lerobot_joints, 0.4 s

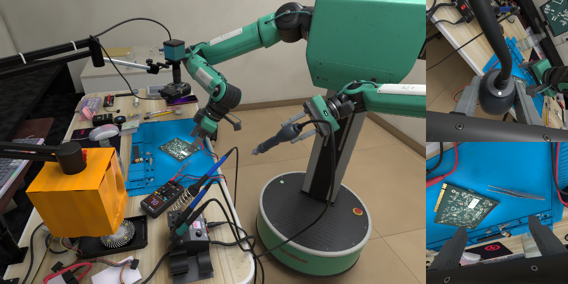R joints 40 61 -57 122 33 -103 108, 510 -396 96, 30 -47 -83, 85 53 1, 84. L joints 91 20 -115 134 5 -64 -37, 443 -86 204, 60 -65 -46, -29 -72 63, 44. Torso joints 615. Camera 1113 81 626, -69 -45 -57, -54 84 0
{"right_j1.pos": 40.4, "right_j2.pos": 60.5, "right_j3.pos": -57.3, "right_j4.pos": 122.4, "right_j5.pos": 32.6, "right_j6.pos": -103.2, "right_j7.pos": 108.3, "right_grip.pos": 76, "left_j1.pos": 91.0, "left_j2.pos": 20.4, "left_j3.pos": -115.0, "left_j4.pos": 134.0, "left_j5.pos": 5.3, "left_j6.pos": -63.5, "left_j7.pos": -36.7, "left_grip.pos": 40, "t1.pos": 614.6}

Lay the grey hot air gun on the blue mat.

{"right_j1.pos": 40.4, "right_j2.pos": 59.8, "right_j3.pos": -52.6, "right_j4.pos": 123.3, "right_j5.pos": 40.8, "right_j6.pos": -105.6, "right_j7.pos": 113.0, "right_grip.pos": 76, "left_j1.pos": 89.3, "left_j2.pos": 19.8, "left_j3.pos": -114.4, "left_j4.pos": 133.2, "left_j5.pos": 3.5, "left_j6.pos": -64.0, "left_j7.pos": -35.7, "left_grip.pos": 31, "t1.pos": 614.7}
